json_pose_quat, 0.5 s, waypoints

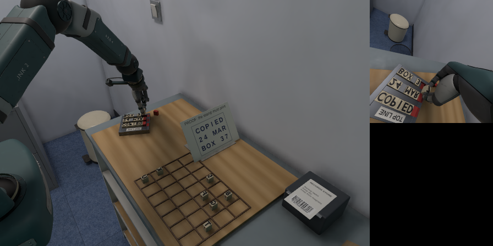R 558 397 78, -7 -22 -97, 65 73 -21, 8, tips 15 31 124, 15 63 125, 6 44 72. Base. Camera 207 -482 655, 43 69 -58, 82 -57 -6
{"arm": {"position": [0.558, 0.397, 0.078], "rotation": [0.005, 0.352, 0.929, -0.116], "gripper": 0.008, "thumb": [0.015, 0.031, 0.124], "index": [0.015, 0.063, 0.125], "middle": [0.006, 0.044, 0.072]}, "base": [0.000, 0.000, 0.000]}

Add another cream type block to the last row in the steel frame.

{"arm": {"position": [0.562, 0.414, 0.071], "rotation": [0.041, 0.299, 0.947, -0.113], "gripper": 0.004, "thumb": [0.015, 0.033, 0.124], "index": [0.015, 0.061, 0.125]}}
